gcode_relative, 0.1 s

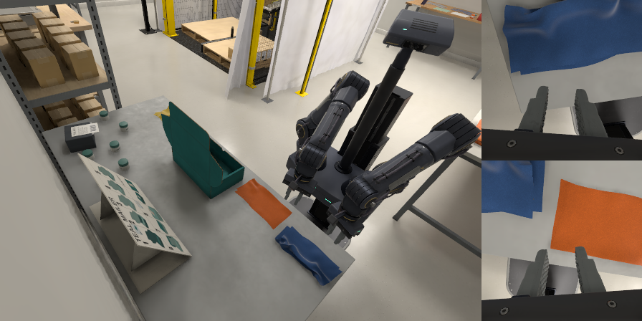R 423 -1 115, 7 -3 -100, 27 -96 5, 30. L 426 196 108, 7 2 -100, -27 -96 -4, 30. Base. Camera 1037 265 885, -53 -49 -69, -74 67 10

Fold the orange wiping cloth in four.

T1 G91 G1 X4.9 Y16.2 Z-2.5 A0.2 B0.5 C-3.5 S29.9
T2 G91 G1 X4.2 Y12.8 Z-0.9 A-0.3 B0.5 C3.7 S29.8
